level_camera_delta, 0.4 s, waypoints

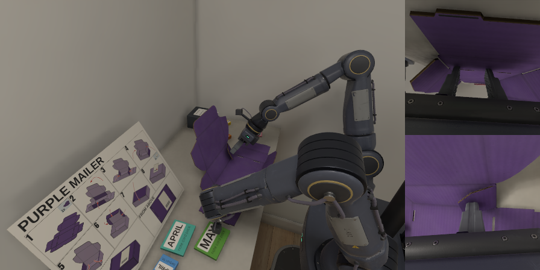R 133 578 772, -55 84 -2, 32 24 92, 0. L 117 610 554, 38 62 68, -87 0 49, 42. Base. Camera 628, 0 54 84, 100 0 0

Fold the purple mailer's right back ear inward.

R537485529484494495500 L501509499498500501500 B500500500
